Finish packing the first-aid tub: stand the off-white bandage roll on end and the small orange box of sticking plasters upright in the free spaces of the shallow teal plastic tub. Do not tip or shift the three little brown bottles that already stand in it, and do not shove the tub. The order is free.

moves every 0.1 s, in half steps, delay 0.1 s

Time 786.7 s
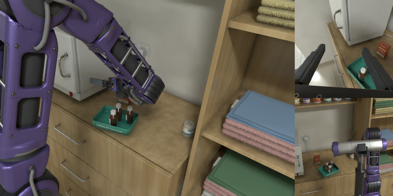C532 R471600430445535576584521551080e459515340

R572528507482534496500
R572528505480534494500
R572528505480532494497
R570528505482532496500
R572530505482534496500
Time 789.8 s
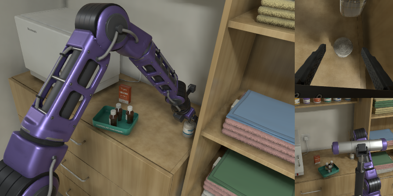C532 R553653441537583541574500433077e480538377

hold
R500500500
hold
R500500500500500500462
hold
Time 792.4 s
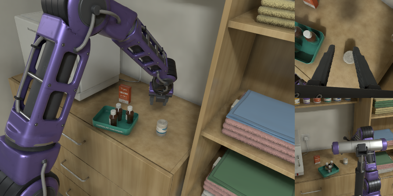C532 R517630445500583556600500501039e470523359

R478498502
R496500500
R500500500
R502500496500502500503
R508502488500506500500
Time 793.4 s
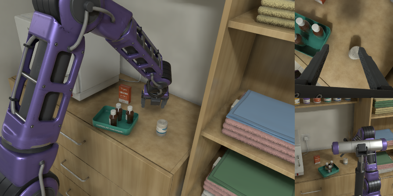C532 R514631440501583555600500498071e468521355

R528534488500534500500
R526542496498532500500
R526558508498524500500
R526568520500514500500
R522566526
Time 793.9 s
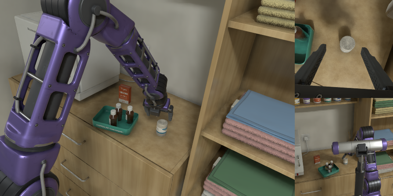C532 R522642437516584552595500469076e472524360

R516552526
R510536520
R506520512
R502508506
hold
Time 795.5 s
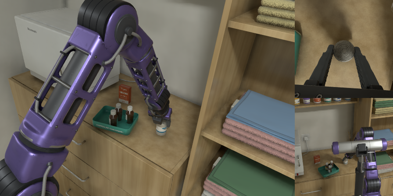C532 R525653443518584552594500467043e483531365

R474436502500480500500
R468438502498472500500
R464446502498466500500
R456454505500462500500
R450460505500462500500
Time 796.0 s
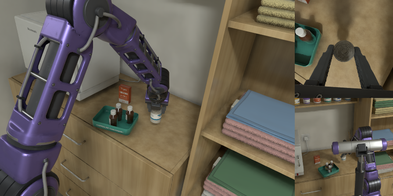C532 R517637444505584554600500490043e471524362

R446468505500462500500
R442474505500462500500
R440480505500464500500
R436484505500464500500
R434492505500464502500
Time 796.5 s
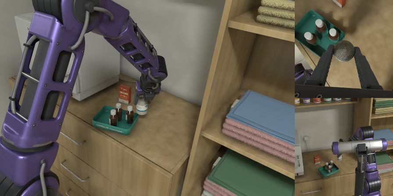C532 R501630445486584553597500526043e467522357

R434496505500468502500
R442504505500480500500
R458512503
R478510502
hold
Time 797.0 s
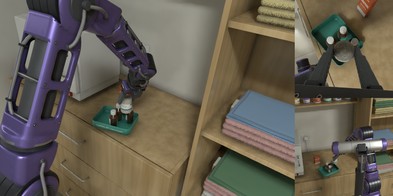C532 R486631446476584549590500544043e465521357

hold
hold
R500518498
R500538496
R500556496
R500566498
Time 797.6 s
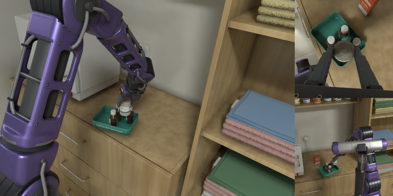C532 R486635446476584549590500544043e467522359

R500568500
R500564500
R500550500
R500534500
R500522500
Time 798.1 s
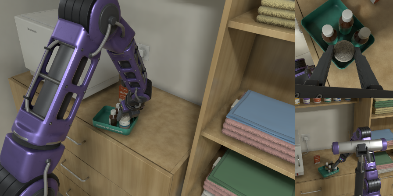C532 R486652446476584549590500544043e475529367

R500516500
hold
hold
R500504500498500500514
R500498500500500500508
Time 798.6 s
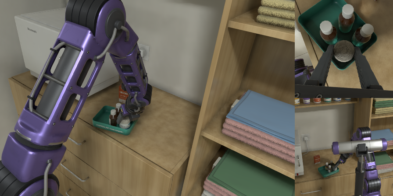C532 R486654446476584549590500544043e477530368

R500482502
R500462500
R498442504500504500500
R498430510500510500504
R494432526500520500500
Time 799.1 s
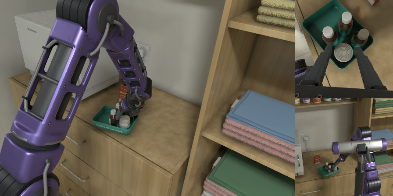C532 R486647446476583550591500542051e473526364

R493444544500530500506
R489464558502536500500
R487482566502538500507
R487492570502538500500
R487496572502538500506
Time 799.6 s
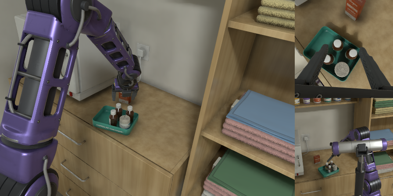C532 R484634459492583555599500516068e461523364

R487496570502538500500
R485498570502538500506
R487498568502538500500
R489500568502538500500
R493512568502534500500
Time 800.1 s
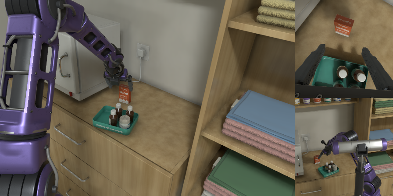C532 R480634478512583555598500480080e444529377

R497526564502530500500e423570563
R505530546502518500500e445562551
R502526528502506500500e474542532
R506516512
hold
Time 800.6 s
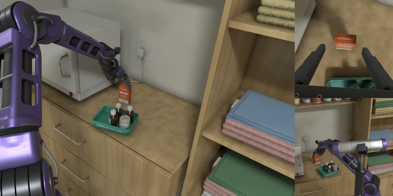C532 R480639493523582553591500460080e427545392

R500500500
hold
R502502502
R508514506
R512528514
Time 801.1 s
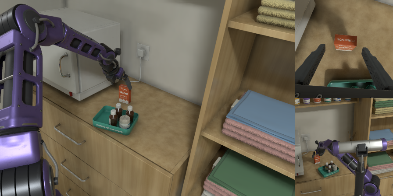C532 R480640494523582553591500460080e427546392

R516540524
R516548530
R514540526
R508526518
R504512508
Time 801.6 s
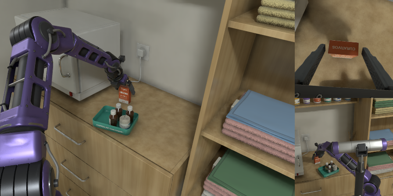C532 R484651500523582553591500460080e431554399

hold
hold
hold
R500500500500500500471
hold
hold
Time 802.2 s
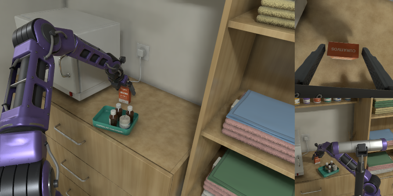C532 R485652500523582553591500460077e432555400

hold
hold
hold
R500498500
R498482496
R496464492500498500500
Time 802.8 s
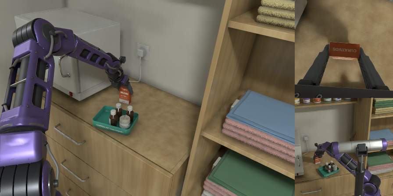C532 R485651500523582553591500460055e432555400

R494450486500488500500
R492448486500478500500
R490456484500470500500
R488468486500464500500
R490472486500464500500
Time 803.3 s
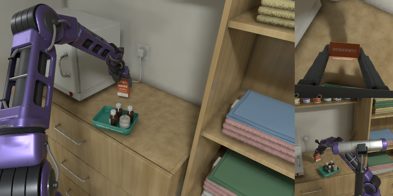C532 R482639497513582556597500477055e437545393

R488472484500464500500
R486476482500462500500
R486478480500462500500
R486480478500462500500
R486480476500462500500
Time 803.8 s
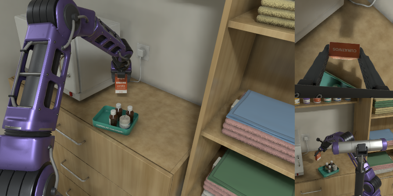C532 R478633492493581558599500513055e450537386

R486484474498462500500
R484486472498462500500
R484486472500464500500
R484488470500464502500
R484492470500462502500
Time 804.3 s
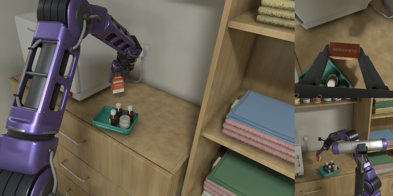C532 R474628484473582551588499547055e458534381

R486492470500462500500
R484492468498462500500
R484492468498464500500
R484496468500464500500
R486496468500462500500
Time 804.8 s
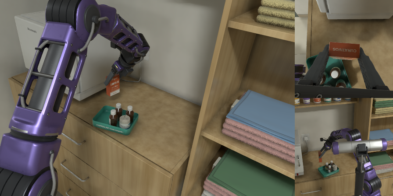C532 R469626476457582538566500575055e463534380

R486496468500462500500
R484496466498464500500
R482498460498466500500
R481504456500470500500
R484508460500482500500
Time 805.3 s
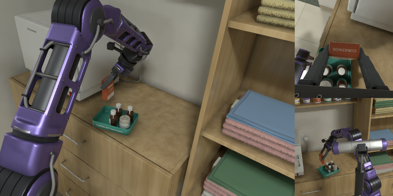C532 R465625466446582521537500593055e466535380

R488512468
R492510482
hold
hold
hold
R502516502
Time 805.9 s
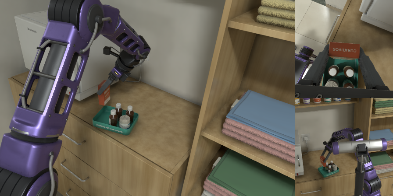C532 R462627460445582519532500595055e465532378

R502536504
R502554504
R500564502500502500500
R500570502e506524526
R500566500e504526526
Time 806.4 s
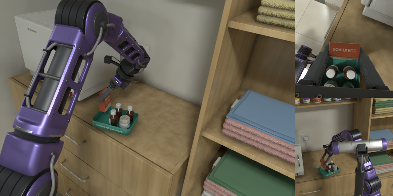C532 R463638461445582519533500594055e467537382

R500550500
R502532500
R500520500
R500516500
hold
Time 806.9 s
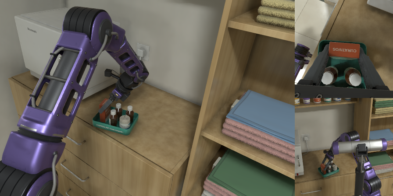C532 R463650461445582519533500594055e469542387

R500506500
hold
hold
R500502500502500498514
R500498500502500498511
R498482500500500500500
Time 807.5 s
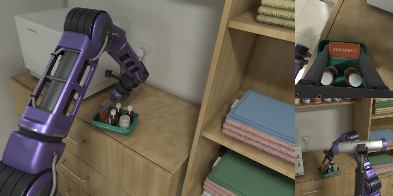C532 R463651461445582519533500594062e469542387

R500464498
R504444498
R508430498500500500512
R520422494
R532424488500500500510
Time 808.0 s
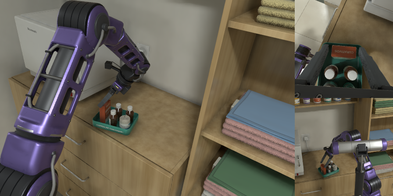C532 R463639460446582519533500594070e467537382

R530442488
R520464492
R510484496
hold
R500500500
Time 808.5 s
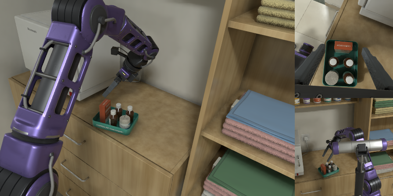C532 R470626458446582520533500594080e467533377

hold
hold
hold
hold
hold
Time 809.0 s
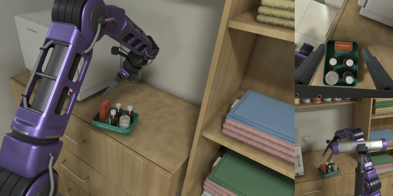C532 R470626458445582519533500594080e467533377

hold
hold
hold
hold
hold
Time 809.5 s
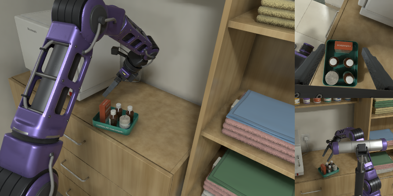C532 R470626458445582519533500594080e467533377

done
